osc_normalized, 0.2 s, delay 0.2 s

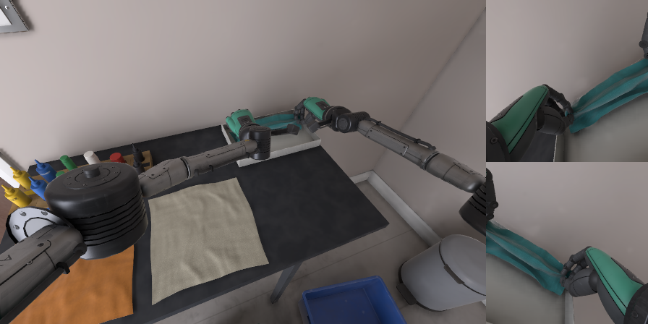R 718 -305 51, 47 16 -87, 85 17 50, 0, tips 17 42 123, 22 55 122, 4 45 115, -10 42 60, -22 40 55. L 680 -102 52, 50 3 -87, -85 -18 -49, 0, tips 18 -42 123, 22 -56 124, 4 -44 114, -10 -40 66, -21 -39 60. Base. Head -9 41. Camera 130 -13 510, 67 -11 -74, -15 -99 2

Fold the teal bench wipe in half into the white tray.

[0.000, 0.000, 0.000, 0.000, 0.000, 0.000, 1.00, 0.000, 0.000, 0.000, 0.000, 0.000, 0.000, 0.000, 0.000, 0.000, 0.000, 0.000, 0.000, 0.000, 0.000, 0.000, 0.000, 0.000, 0.000, 0.000, 0.000, 0.000, 1.00, 0.000, 0.000, 0.000, 0.000, 0.000, 0.000, 0.000, 0.000, 0.000, 0.000, 0.000, 0.000, 0.000, 0.000, 0.000, 0.000, 0.000, 0.000, 0.000, 0.000]
